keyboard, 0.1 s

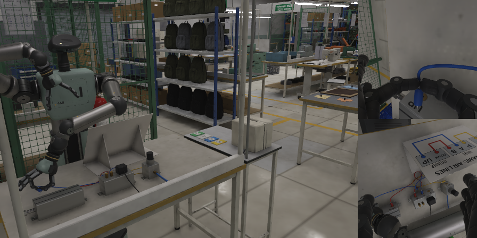R -607 334 1465, 30 94 17, 81 -35 46, 126, tips 0 -75 145, 23 74 147, 0 74 147, -23 74 147. L -661 681 1172, -40 83 -40, 65 56 52, 0, tips 0 13 129, 23 -77 146, 0 -5 131, -23 -77 145. Base. Camera 754, -1 29 96, 100 2 0

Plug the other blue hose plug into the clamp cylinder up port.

L> a2 f10 s4 x1
